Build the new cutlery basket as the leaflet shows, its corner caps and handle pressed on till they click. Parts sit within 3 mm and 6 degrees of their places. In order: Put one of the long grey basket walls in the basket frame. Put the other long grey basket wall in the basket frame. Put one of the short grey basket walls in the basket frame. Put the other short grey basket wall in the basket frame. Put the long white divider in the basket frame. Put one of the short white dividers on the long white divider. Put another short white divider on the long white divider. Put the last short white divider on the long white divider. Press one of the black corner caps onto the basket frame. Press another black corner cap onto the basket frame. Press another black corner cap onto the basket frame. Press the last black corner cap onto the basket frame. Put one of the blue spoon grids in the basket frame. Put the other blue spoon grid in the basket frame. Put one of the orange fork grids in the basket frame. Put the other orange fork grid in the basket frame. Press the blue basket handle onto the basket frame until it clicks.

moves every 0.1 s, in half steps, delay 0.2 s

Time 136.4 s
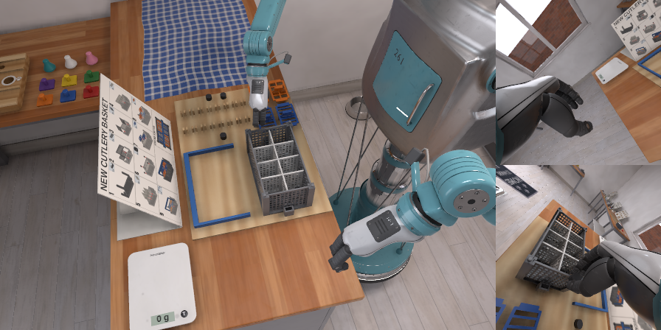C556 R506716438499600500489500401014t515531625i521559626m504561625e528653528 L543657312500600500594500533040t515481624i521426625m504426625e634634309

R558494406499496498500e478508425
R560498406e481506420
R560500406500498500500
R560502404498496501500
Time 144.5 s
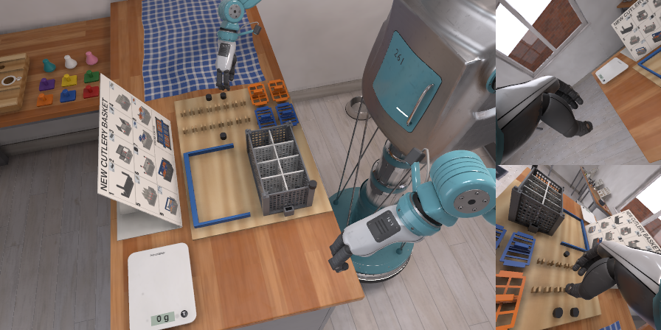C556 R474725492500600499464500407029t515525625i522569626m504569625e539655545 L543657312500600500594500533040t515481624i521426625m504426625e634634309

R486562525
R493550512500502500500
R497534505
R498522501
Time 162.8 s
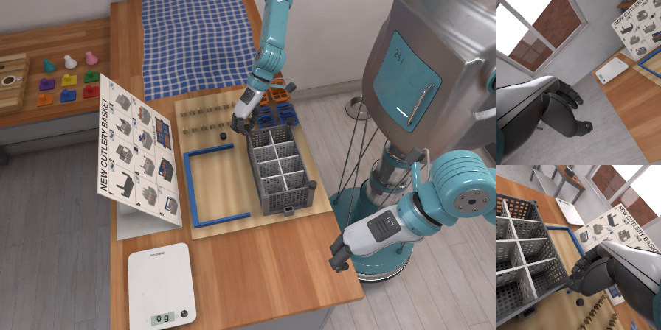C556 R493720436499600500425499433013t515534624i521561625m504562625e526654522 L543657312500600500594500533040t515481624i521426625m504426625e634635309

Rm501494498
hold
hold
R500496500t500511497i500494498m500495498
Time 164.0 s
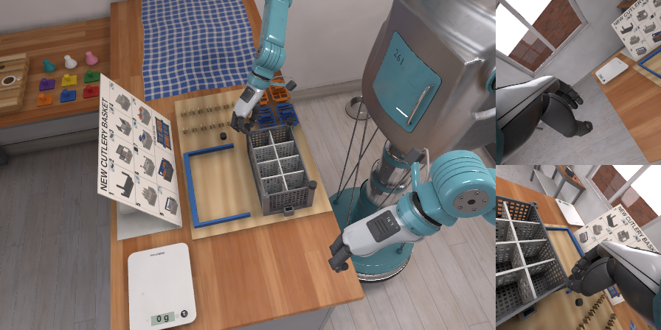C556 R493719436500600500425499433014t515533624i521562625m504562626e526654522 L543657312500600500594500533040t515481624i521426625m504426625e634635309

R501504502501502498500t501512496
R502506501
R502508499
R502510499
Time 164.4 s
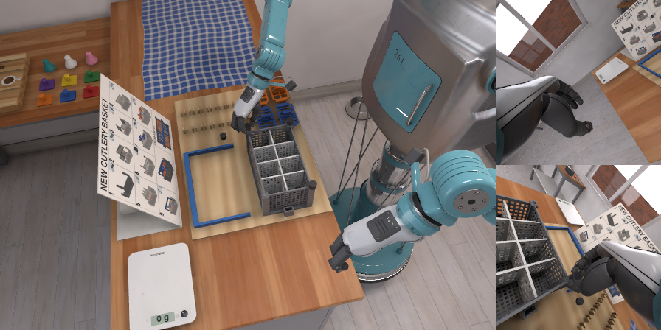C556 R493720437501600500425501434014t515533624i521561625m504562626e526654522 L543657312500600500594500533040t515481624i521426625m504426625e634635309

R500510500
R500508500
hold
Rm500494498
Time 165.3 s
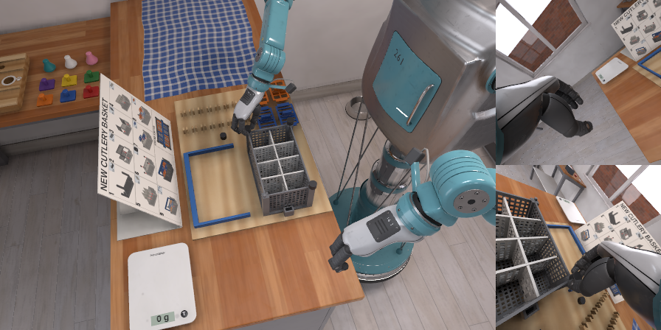C556 R493722437501600500425501434013t515533624i522561625m504562626e526655522 L543657312500600500594500533040t515481624i521426625m504426625e634635309

R502514499t502515495i499492497m500494497
R500514500t502517495i499491497m500493497
R501514502t502518493i499490496
R502514501t502518494
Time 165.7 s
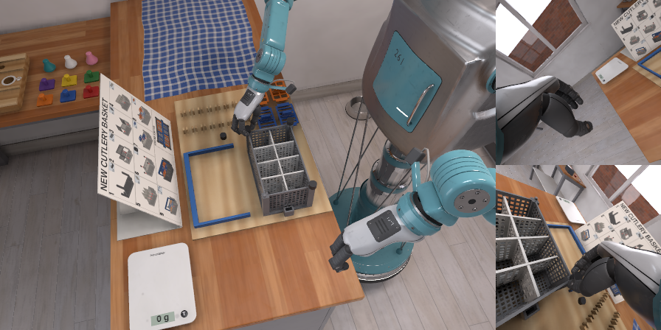C556 R493723436500600500425500434012t515533624i521560625m504561625e526656522 L543657312500600500594500533040t515481624i521426625m504426625e634635309

Ri500491497
R501510502
R501502502
R502498501
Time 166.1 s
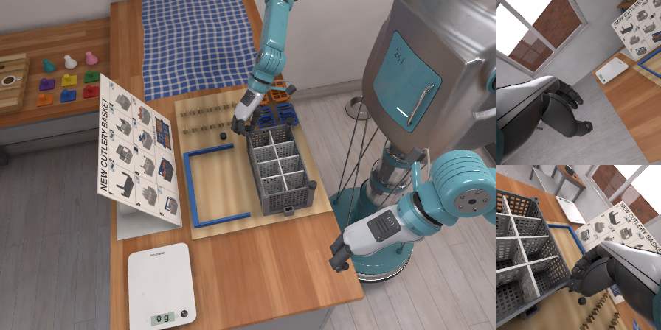C556 R493723436500600500425500434012t515533624i521559624m504561624e527656522 L543657312500600500594500533040t515481624i521426625m504426625e634635309

hold
hold
Rt502515495i499492498m501494498
R500500500t501512496i499494498m501495498
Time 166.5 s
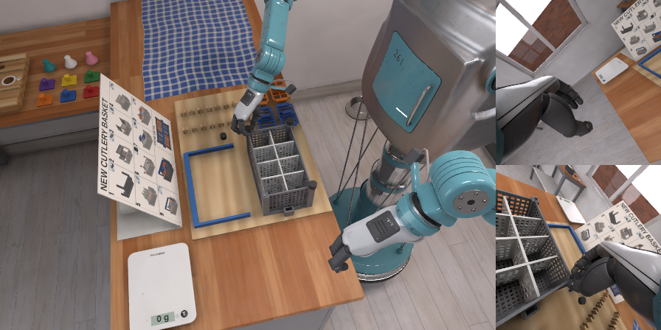C556 R493722437500600500425500434012t515534624i522560625m504562625e526656522 L543657312500600500594500533040t515481624i521426625m504426625e634635309

Rt501509498i499496499m500496499
Rt500503499i500498499m500499499
Rt500500499i501500500m499500500
Rt500499500i501501500m500501500
Rt500499500i500502500m500502500
Rt500498500i500503500m500503500
Rt500494500i500506500m500506500
Ri499505500
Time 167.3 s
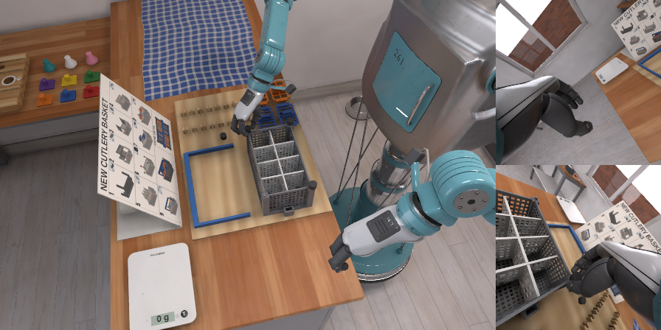C556 R493722437501600500425501434018t515531624i522563625m504564625e526656522 L543657312500600500594500533040t515481624i521426625m504426625e634635309

hold
Ri499502500
R500496500
R500480500
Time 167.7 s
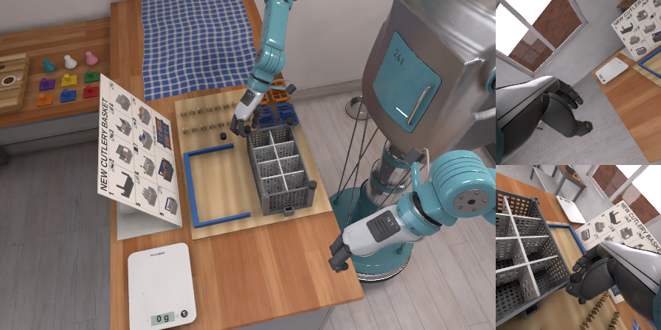C556 R493722437501600500425501434028t515525624i521568625m503569625e526656522 L543657312500600500594500533040t515481624i521426625m504426625e634635309

R493466504
R471468521500498500500m501500500
R445480539
R426496553500496500500e504480520
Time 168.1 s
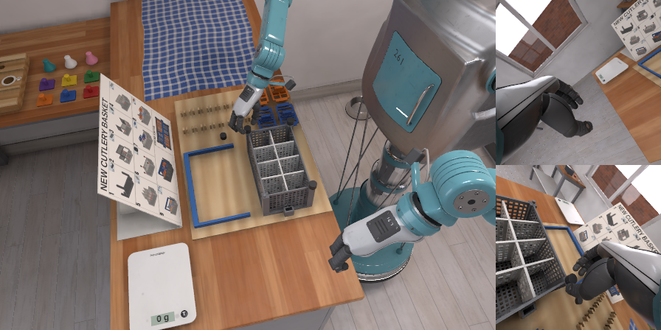C556 R491717438501600501425501434029t515525624i521569625m504569625e526653524 L543657311500600500594500533040t515481624i521426625m504426625e634635309

R422516556e504488515
R433548548498496501500e502508501
R450574535499494502500
R469582521
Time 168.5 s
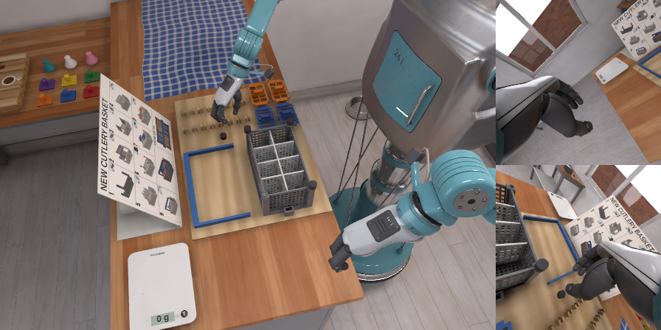C556 R476721449501600500427501432029t515525624i521569625m504569625e527651526 L543657312500600500594500533040t515481624i521426625m504426625e634634309

R485578513501498502500
R495564504500498500500
R498548501
R498534501
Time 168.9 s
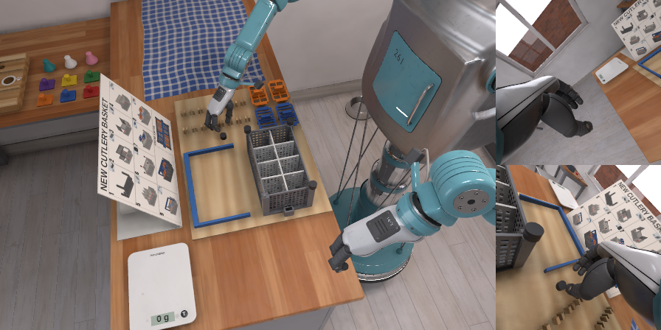C556 R471737452500600500429500430029t515525624i521569625m504569625e527658522 L543657312500600500594500533040t515481624i521426625m504426625e634634309

R498522501
R500514500
R500508500
hold
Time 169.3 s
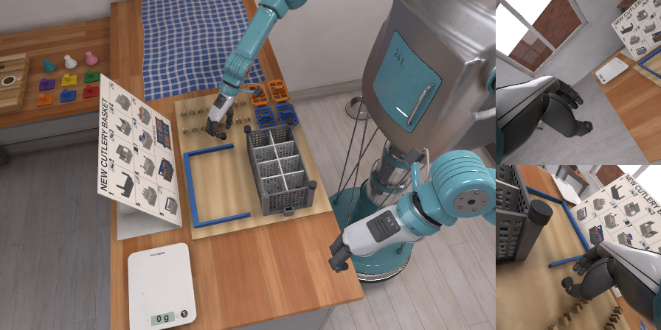C556 R471742452500600500429500430029t515525624i521569625m504569625e528661520 L543657312500600500594500533040t515481624i521426625m504426625e634634309

hold
hold
R501512502
R499524502
R498526501
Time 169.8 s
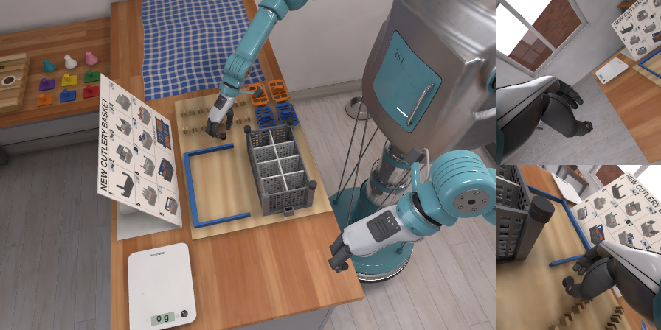C556 R471743452500600500429500430029t515525624i521569625m504569625e528662520 L543657312500600500594500533040t515481624i521426625m504426625e634634309

R500520500
R500514500
R500508500
R500504500
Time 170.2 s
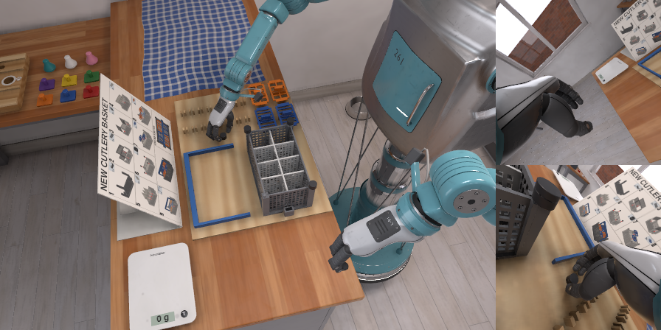C556 R471748453500600500429500430029t515525624i521569625m504569625e528664518 L543657311500600500594500533040t515481624i521426625m504426625e634634309

hold
hold
Rt500502500i500499500m500497500
Rt500504500i500496500m500495500
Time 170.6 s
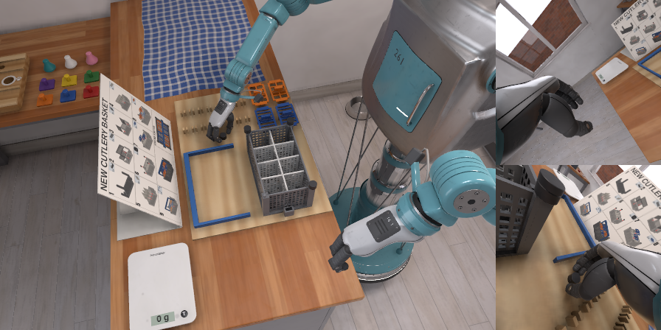C556 R471748453500600500429500430029t515525624i521569625m504569625e528665517 L543657312500600500594500533040t515481624i521426625m504426625e634634309

Rt500504500
Rt500504500i500496500m500495500
Rt500504500i500496500m500495500
Ri500496500m500495500
Rt500499500i500496500m499500500
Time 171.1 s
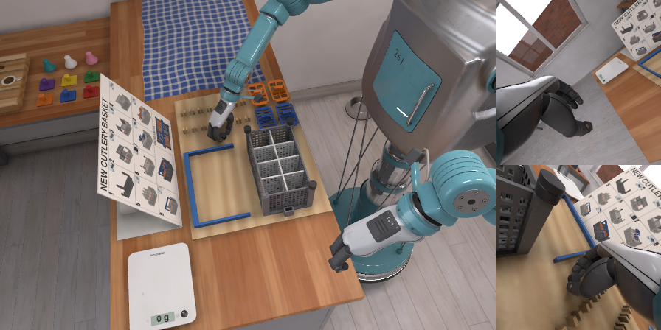C556 R471748453500600500429500430019t515529624i521564625m504563625e528665517 L543657312500600500594500533040t515481624i521426625m504426625e634634309

Rt500502500i500499500m500499500
Rt501507498i500498499m500498499
Rt501510498i500497499m500497499
R500498500t501507498i500497499
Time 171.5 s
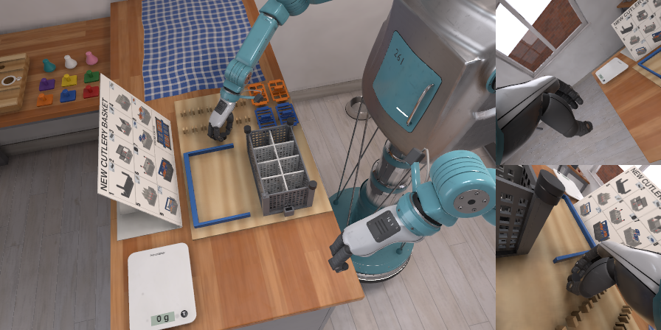C556 R471748452500600500429500430018t515529625i521562625m504562626e528665517 L543657312500600500594500533040t515481624i521426625m504426625e634634309

R500482500500498500500t500507498i500496499
R501462498
R505438488500498500500t500507498i499495498m500496498e491464519
R510420476500496500500e488456516
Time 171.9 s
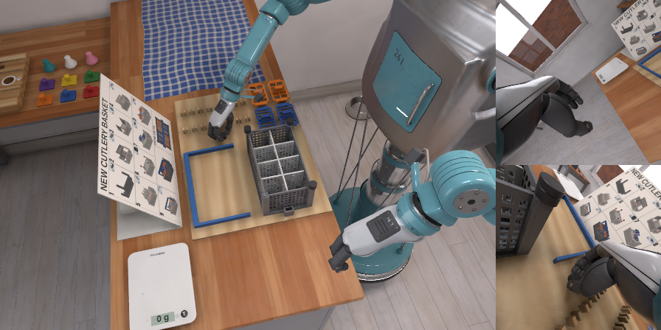C556 R471746452500600500430500429015t515532624i521562625m504562626e528663519 L543657311500600500594500533040t515481624i521426625m504426625e634634309

R519416459500496500500
R528424440500494500500t500510498i500495499m501496499
R535438425502492499500t500508498i500496499m501497499
R538450416500492500500
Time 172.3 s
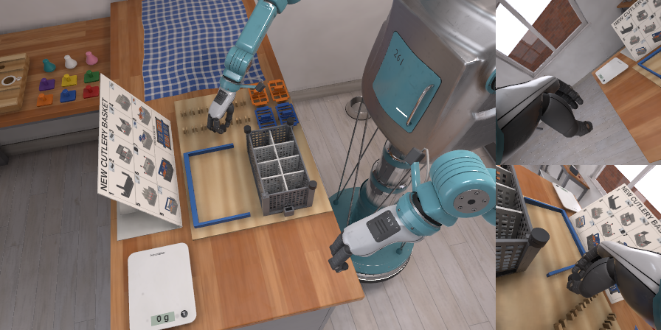C556 R474730446499600500431499427015t515531624i521562625m504561625e526655521 L543657312500600500594500533040t515481624i521426625m504426625e634635309

R542462409499492498500
R544470406499492498500e485490440
R544480406500492500500e487492433
R544486406500492500500
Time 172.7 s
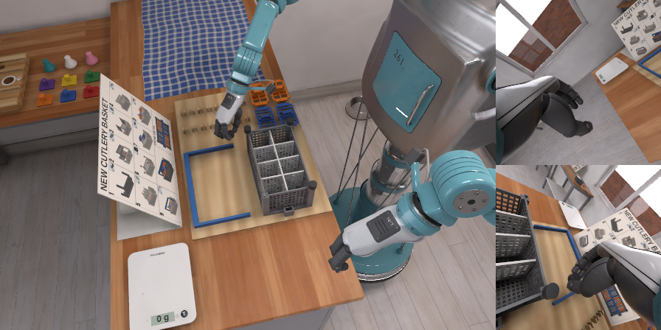C556 R482720428500600500436500423015t515531624i521562625m504561625e523653510 L543657312500600500594500533040t515481624i521426625m504426625e633635309

R545490404500492500500
R545492404500492500500
R545496404500492500500
R544498406500494500500e512502418
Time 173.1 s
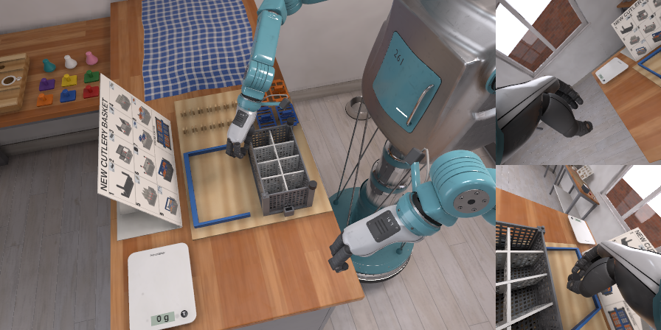C556 R492717408500600500440500420015t515531624i521562625m504561625e522654495 L543657312500600500594500533040t515481624i521426625m504426625e633635309

R540500416498494501500e513500423
R535500425
R527500442498496501500
R521500457
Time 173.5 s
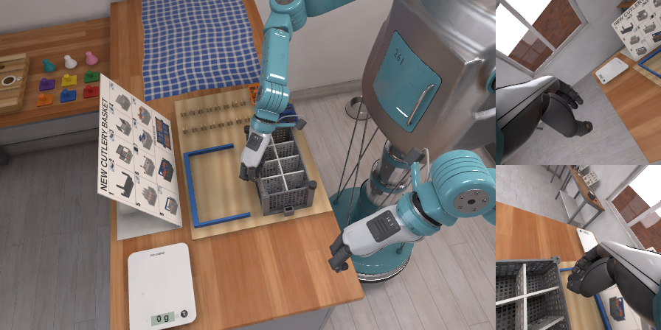C556 R501717389500600500444500417015t515531624i521562625m504561625e525654478 L543657311500600500594500533040t515481624i521426625m504426625e634634309

R513502471
R508504483
R504506491
R501506496
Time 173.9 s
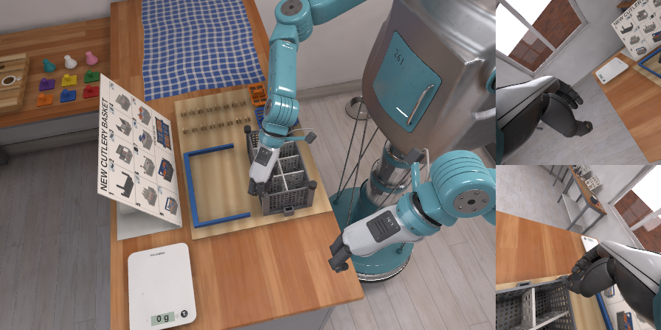C556 R505717381500600500445500416015t515531624i521562625m504561625e527655472 L543657312500600500594500533040t515481624i521426625m504426625e634634309

R501504498
hold
hold
hold
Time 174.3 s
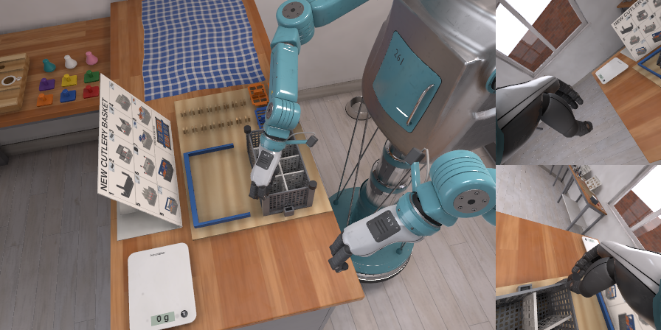C556 R505718380500600500445500416015t515531624i521562625m504561625e528656471 L543657312500600500594500533040t515481624i521426625m504426625e634634309

R500502500t501511496i500494498m500495498
R499504498502500499500t501512496i500493498
R499508498
R500508500
R498510501
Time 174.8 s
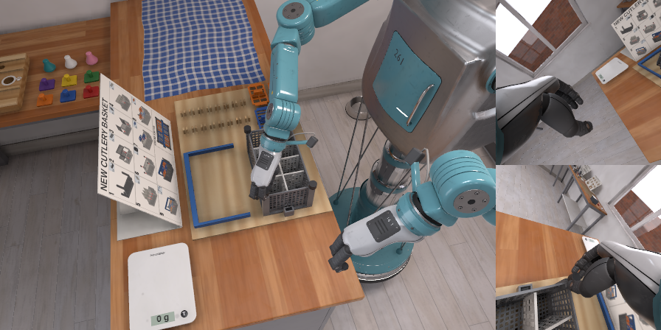C556 R505719379500600500445500416014t515532624i521562625m504561625e528656470 L543657312500600500594500533040t515481624i521426625m504426625e634634309

R498510501
R500510500
R500508500
R500506500
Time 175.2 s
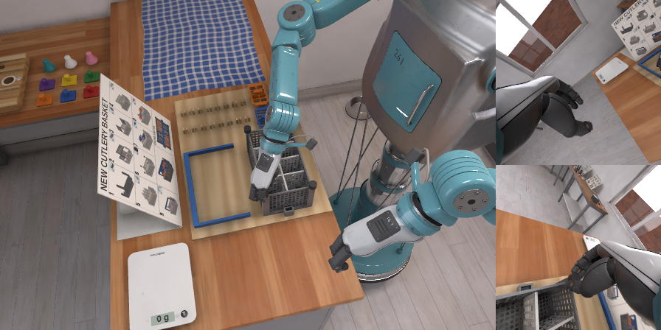C556 R505721379500600500445500416014t515532624i522561625m504561625e529657470 L543657312500600500594500533040t515481624i521426625m504426625e634634309

hold
Rt501514496i499492497m500494498
Rt501515496i499491497
Rt501517495i499490497m501493498
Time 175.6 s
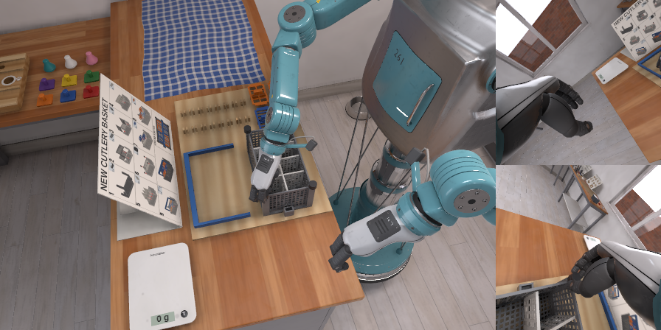C556 R505721379500600500445500416014t515532624i521561625m504561625e529657470 L543657312500600500594500533040t515481624i521426625m504426625e634634309

R500506500t501518494i499490497
R500510500i499489497m501493497
R500512500
R500516500
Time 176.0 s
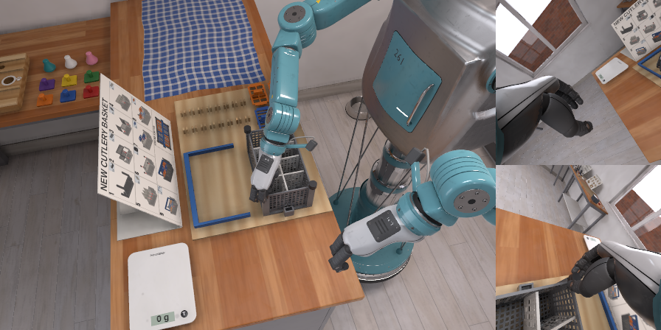C556 R505722379500600500445500416014t515532624i521561625m504561625e529658470 L543657312500600500594500533040t515481624i521426625m504426625e634634309

R501518502
R501516502
R501516502
hold
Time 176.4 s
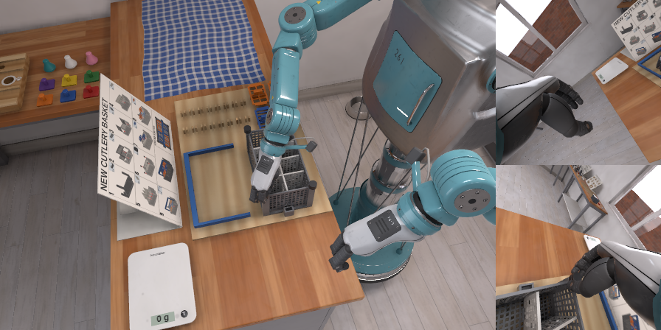C556 R505722379500600500445500416013t515532624i521559625m504560625e529658470 L543656312500600500594500533040t515481624i521426625m504426625e634634309

R501510502
R501504502
R501500502
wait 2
Rt501514495i500493497m500495498
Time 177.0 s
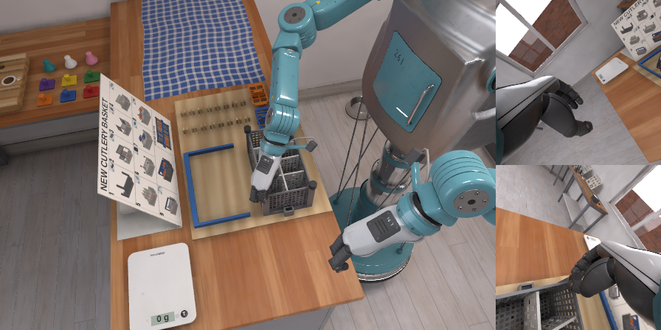C556 R505722379500600500445500416013t515532624i521560625m504560625e529658470 L543657311500600500594500533040t515481624i521426625m504426625e634635309

R500502500t500505499i500497499m500498499
Rt500499500i500501500m500501500
Rt500498500
Rt500498500i500502500m500502500
Rt500498500i500502500m500502500
Rt500495500i500506500m500506500
Rt500496500
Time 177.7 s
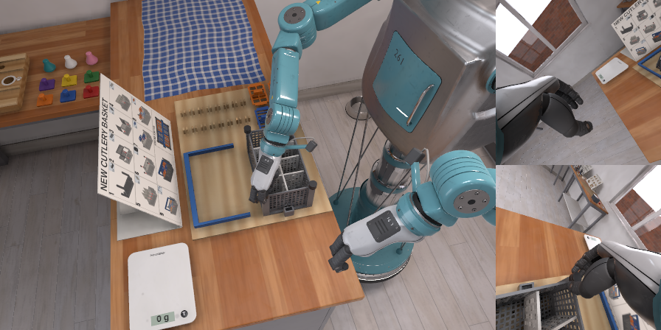C556 R505722379500600501445501416019t515529624i521563625m504563625e529658470 L543657311500600500594500533040t515481624i521426625m504426625e634634309

Ri500504500m500504500
hold
R500496500
R500480500
R500464506t500502500i500498500m500497500e489476512
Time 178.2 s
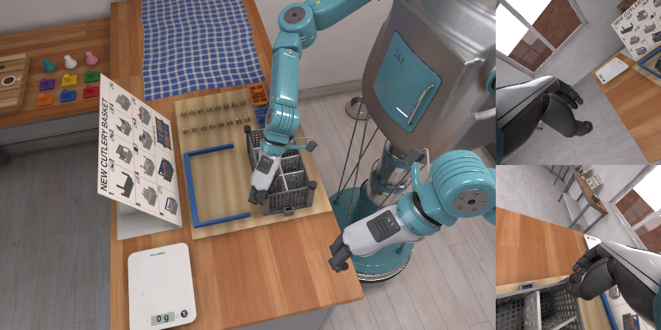C556 R505722379500600500445500416028t515525624i521568625m504568625e529658470 L543657312500600500594500533040t515481624i521426625m504426625e634634309

R500468537i500499500m500499500e477476542
R502480572t501509498i500495499m500497499e470484577
R502492599500494500500t500501500i499500500m500499500e472492604
R503498612500486500500t500506499i500496499m500497499e479492614
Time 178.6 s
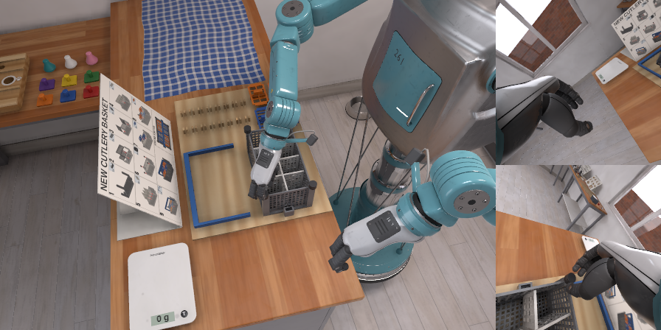C556 R505717384500600500445500416025t515527624i521567625m504567625e525654479 L543657311500600500594500533040t515481624i521426625m504426625e634635309

R504500613500478500500t499497502i500500501m500500501e488488618
R505500613502474499500t500503500i500498500m500499500e496482618
R505500613502470499500t500497501i500501501m500501501
R504502613501466498500i500501500
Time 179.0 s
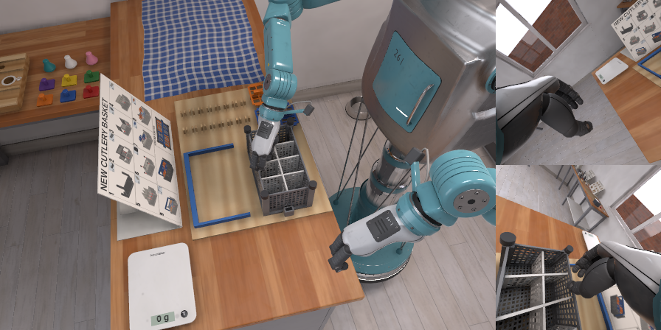C556 R506716407499600500455499411020t515530624i521565625m504565625e522651503 L543656312500600500594500533040t515481624i521426625m504426625e634634309

R504504613499462498500
R504506613500462500500
R504510613500462500500
R503516612501462498500
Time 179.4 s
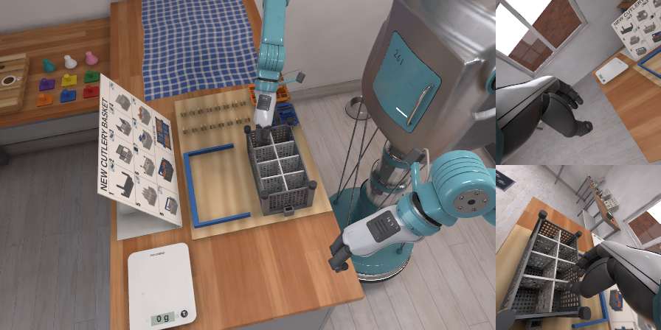C556 R507716431499600500478499402022t515529624i521565625m504566626e526648525 L543657312500600500594500533040t515481624i521426625m504426625e634635309

R502526610501464498500
R503536605500466500500
R503550591500472500500
R502558570500478500500e518516520
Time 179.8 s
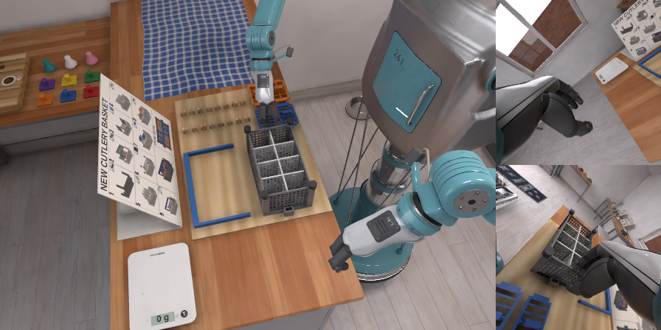C556 R507720454499600500504500400022t515529625i521565625m504566626e534649540 L543657312500600500594500533040t515481624i521426625m504426625e634635309

R500558544500484500500
R498552523502490499500
R500538508502494499500
R501526504
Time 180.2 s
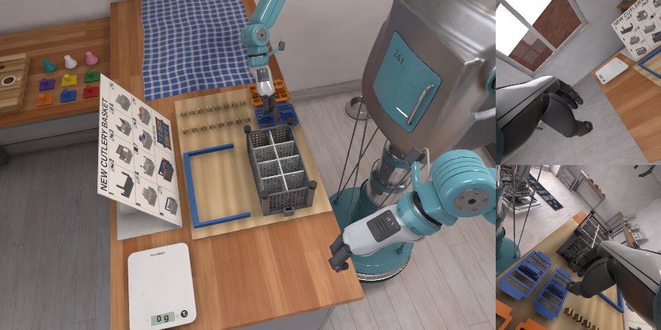C556 R508732467499600499519499402022t515529625i521565625m504566626e537653543 L543657312500600500594500533040t515481624i521426625m504426625e634635309

R501516502
R500510500
hold
hold
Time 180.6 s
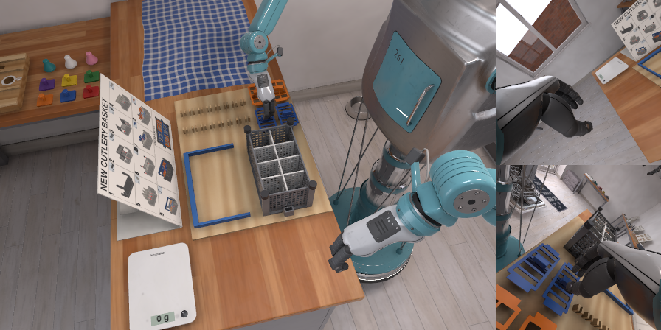C556 R508737468499600500521500402022t515529625i521565625m504566626e537655542 L543657312500600500594500533040t515481624i521426625m504426625e634635309

hold
R498514501
R499526502
R499528502
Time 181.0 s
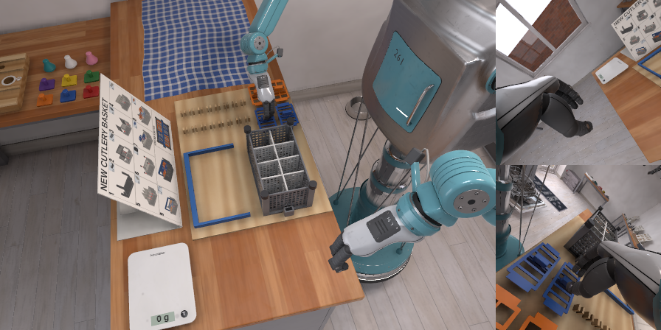C556 R508738468499600500521500402022t515529625i521565625m504566626e536656541 L543657312500600500594500533040t515481624i521426625m504426625e634635309

R498522501
R499516498
R499508498
R500504500
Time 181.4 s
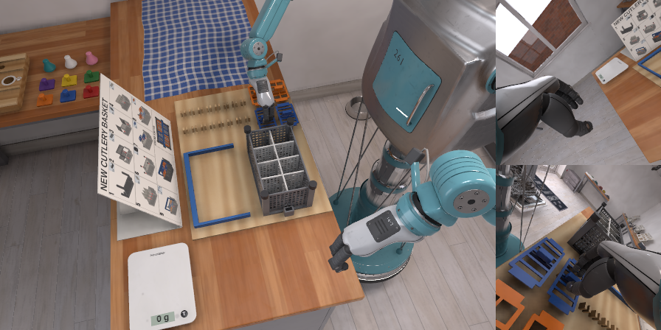C556 R507743468499600500521500402022t515529625i521565625m504566626e536658540 L543657312500600500594500533040t515481624i521426625m504426625e634635309

hold
hold
Rt500506500i500496500m500494500
hold
Rt500506500i500495500m500494500
